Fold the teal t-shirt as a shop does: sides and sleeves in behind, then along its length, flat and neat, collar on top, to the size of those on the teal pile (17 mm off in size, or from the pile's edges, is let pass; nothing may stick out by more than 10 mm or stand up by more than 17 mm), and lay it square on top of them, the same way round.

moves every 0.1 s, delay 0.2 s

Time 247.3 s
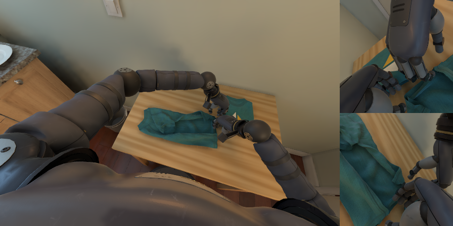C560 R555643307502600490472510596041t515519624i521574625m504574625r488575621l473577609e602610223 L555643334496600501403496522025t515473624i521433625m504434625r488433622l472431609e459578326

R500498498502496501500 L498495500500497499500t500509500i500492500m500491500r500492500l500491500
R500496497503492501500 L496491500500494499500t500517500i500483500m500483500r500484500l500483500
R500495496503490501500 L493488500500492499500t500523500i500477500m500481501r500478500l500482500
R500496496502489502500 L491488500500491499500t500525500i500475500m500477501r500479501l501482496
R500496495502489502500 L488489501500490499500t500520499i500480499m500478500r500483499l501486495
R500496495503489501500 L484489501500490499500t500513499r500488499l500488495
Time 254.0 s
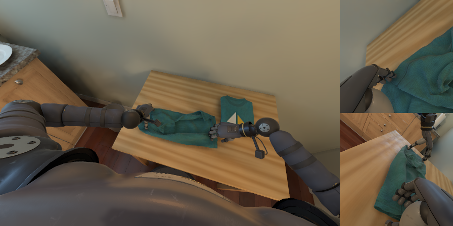C560 R556653301493600502403492522040t515519624i521574625m504574625r488575621l473577609e615598226 L467655332500600502478502402096t515511623i521396625m504396625r487395622l472397603e384583297

R500505500 Lt501498500
Lt501497501m500500501
Lt500497501
Rm499500500
Rt499502500m499499500r500499500l500498500
R499502500500500501500t500505500i500496500m500495500r500495500l500495500
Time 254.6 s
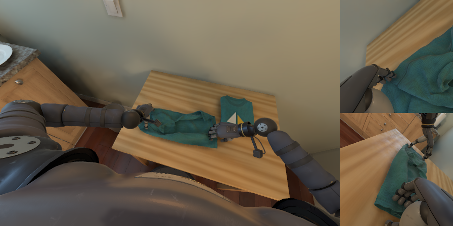C560 R556655301493600502403493522040t515519624i521574625m504574625r488575621l473577609e615599227 L467655332500600502478502402096t516509623i521396625m504395625r487395622l472397603e384583297

R497502501 Lm500501500
R496502501500500502500t500505500i500496500m500495500r500495500l500495500
R496502501t500505500i500496500m500495500r500495500l500495500 Lt500498500
R496502500500500502500t500505500m500495500r500495500l500495500
R496502500500500503500t500505500i500496500m500495500r500495500l500495500
R497502500500500503500t500506500i500496500m500495500r500495500l500495500
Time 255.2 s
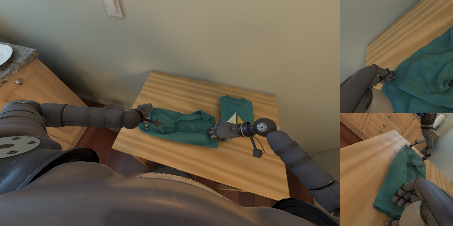C560 R555655302491600502403491522031t515523625i521569625m504568625r488568621l473570609e614599227 L467655332500600502478502402096t516508623i521396625m504396625r487395622l472397603e384583298

R497503501501500503500m500495500r500495500l500495500
R497503501501500504500t500506499i500496500m500495500r500495500l500495500 Lt499499500
R497503500501500504500t500506499i500496500m500495500r500495500l500495500
R497503500501500505500t500506500i500496500m500495500r500495500l500495500
R497503500501500507500i500496500m500495500r500495500l500495500
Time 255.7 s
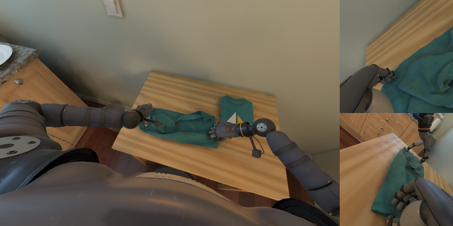C560 R553655302486599503403486522019t515528625i521563625m504560625r488560622l472562609e613600227 L467655332500600502478502402096t516508623i521396625m504396625r487395622l472397603e384583298

R498503500501500506500t500504500i500496500m500495500r500495500l500495500
Rt500505500i500496501m500494500r500495500l500495500
Rt500505500i500496501m500494500r500495500l500495500 Lt500498501
R499503500t500505500i500494500m500494499r500495500l500495500
Rt500506500i500492499m500495499
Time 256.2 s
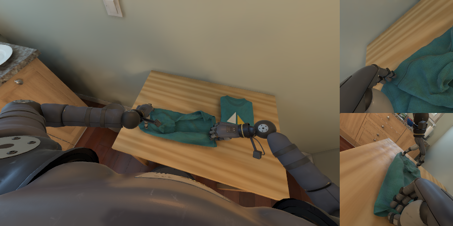C560 R552655303478597505405478522005t515535624i521557626m504553626r488552622l472554609e613601226 L467655332500600503478502402096t515508623i521396625m504396625r487395622l472397603e384583298

Rt500507500i500492498m500498499 Lt500499500
Rt500507499
Rt501516494i499491497m501494497
Rt503530486i498483493m501489495
Rt506542475i497476488m502485492
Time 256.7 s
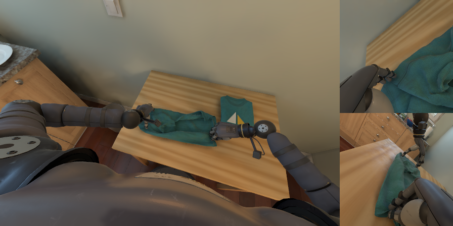C560 R552655303478597505405477521000t515538626i522551626m504551626r487548622l472549609e613601226 L467655332500600502478502402096t516507623i521396625m504396625r487395622l472397603e384583298

Rt506542475i498476488m502485492
hold
hold
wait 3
R500502499499500501500 L499501501
R500501499 L497501501e498496501
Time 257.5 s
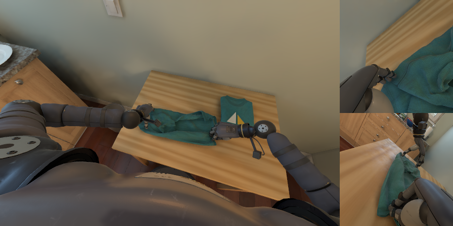C560 R552655303478597505405477521000t515543624i522550625m503551627r488548622l472549609e613601226 L467655332500600502478502402096t516508623i521396625m504396625r487395622l472397603e384583298

R500500499500500502500 L496501501t499498500
R499499500 L495501502
R499499500500500502500 L495501502
R498498500500500502500 L495501502
R498497500500500503500 L494501502t499499501m499500501
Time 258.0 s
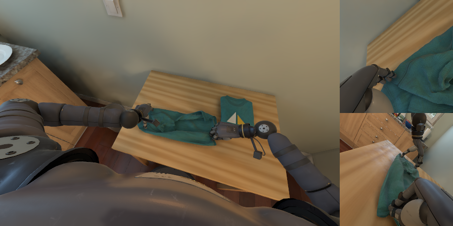C560 R552654303475597505406475521000t515543624i522549625m503550627r488548622l472549609e612601225 L465655332500600502478502402096t516507623i521396625m504396625r487395622l472397603e383581297

R498497500501500503500 L493501502
R498498501501500503500 L493501502
R497498501501500503500 L493501501
R497499501501500503500 L493502502m500501500
R497500501501500503500 L492502502
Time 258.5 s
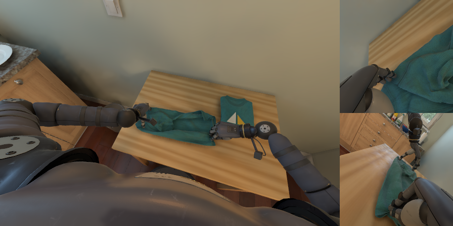C560 R550653303471595506407470521000t515544624i522550625m503551627r488547622l472549609e612602224 L463655333500600502478502402096t516507624i521396625m504395626r487395622l472397603e381580296

R496500501500500503500 L492502502m500501499
R496500501500500503500 L493502502t498499499
R495500501501500503500 L493502502t498499500
R495500500501500503500 L493502502
R496500500500500503500 L494501501
